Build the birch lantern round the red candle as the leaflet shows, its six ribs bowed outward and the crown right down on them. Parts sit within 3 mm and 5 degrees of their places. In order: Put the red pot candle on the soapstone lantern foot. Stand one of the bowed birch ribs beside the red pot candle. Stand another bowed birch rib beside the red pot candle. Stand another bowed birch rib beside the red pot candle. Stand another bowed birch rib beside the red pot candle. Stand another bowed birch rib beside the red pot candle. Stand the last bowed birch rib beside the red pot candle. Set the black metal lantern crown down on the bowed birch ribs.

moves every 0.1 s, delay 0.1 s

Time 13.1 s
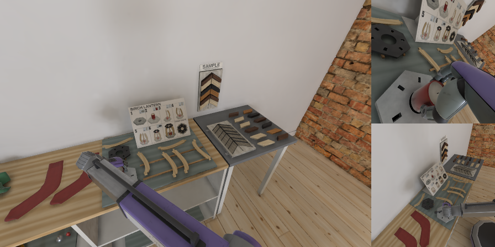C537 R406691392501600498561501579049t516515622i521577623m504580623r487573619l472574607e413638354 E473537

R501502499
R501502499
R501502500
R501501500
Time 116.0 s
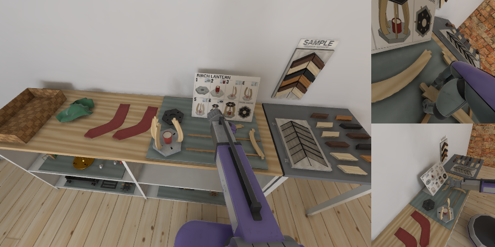C549 R566706408500600500599500515012t515526622i515570623m507537586r491531579l482532570e541650375 E507549

Rt500502499i501497500
Rt500505498i501494499m500499497r500499497l501500498
Rm500498496r500499496l501499496
Rt501507498i501494499m500498496
Rt501507499m500498496r500499496l501499496
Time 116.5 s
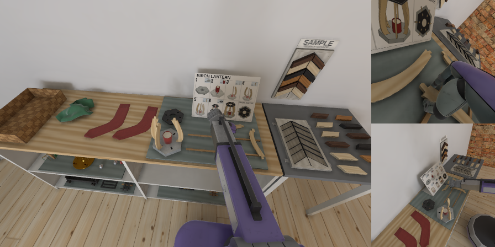C549 R566706408500600500599500515010t515527622i515568623m507535583r491530576l482532567e541650375 E507549

Rt501506499m500498496r500499496
hold
R501494499m500500497r500500496l501500499
R501488498
R501482497
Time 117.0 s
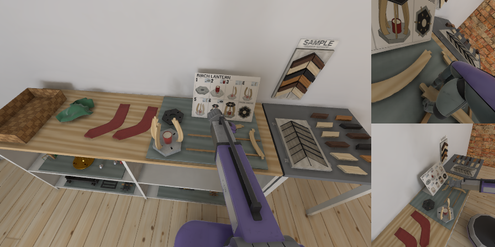C549 R567704408500600500599500515009t515527622i516568623m507534578r491530572l483531563e541648375 E507549

R501478495
R502471492
R502465489501501500500
R503460484
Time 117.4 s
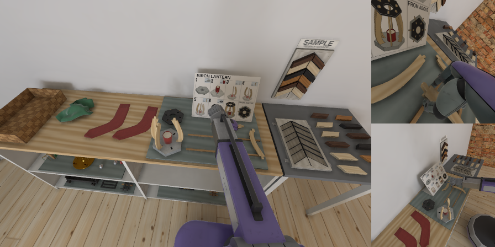C549 R567694405500600500599500515009t515527622i516568623m507534578r491530571l483531563e541638372 E507549

R503458479501500500500
R505457472501500500500
R506457467501500500500
R507460462502500500500
